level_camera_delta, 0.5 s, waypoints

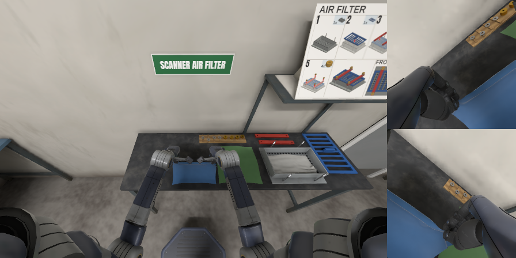R 102 676 364, -3 100 -1, -8 1 100, 0, tips 15 36 125, 22 48 125, 4 47 125, -12 47 122, -28 49 109. L -90 676 364, 3 100 0, -7 0 -100, 0, tips 16 -40 124, 21 -52 126, 4 -50 125, -13 -46 122, -28 -49 110. Base. Head 0 49. Camera 789, 0 75 66, 100 0 0

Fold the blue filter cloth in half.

R499514520500500500500t502517494i498490496m500496498r500500500l500501500 L500514519500500500501t501486495i499511496m500503498r500499500l500500500 B500500500
